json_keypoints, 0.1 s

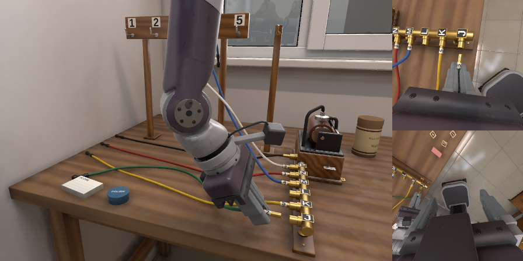R 484 -101 247, 0 0 -100, 0 -100 0, 94. L 423 118 45, 53 -19 -83, -71 -63 -31, 7. Camera 149 -150 307, 46 83 -30, 87 -49 1
{"right": {"points": [484.5, -100.8, 366.9, 484.2, -43.9, 246.9, 484.3, -157.9, 247.0]}, "left": {"points": [359.1, 141.2, 144.3, 413.1, 109.7, 40.9, 432.2, 126.6, 49.3]}}

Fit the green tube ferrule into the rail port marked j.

{"right": {"points": [484.4, -100.7, 366.9, 484.2, -43.9, 246.9, 484.3, -157.9, 247.0]}, "left": {"points": [363.2, 140.1, 142.0, 419.4, 110.9, 39.6, 433.7, 123.4, 45.8]}}
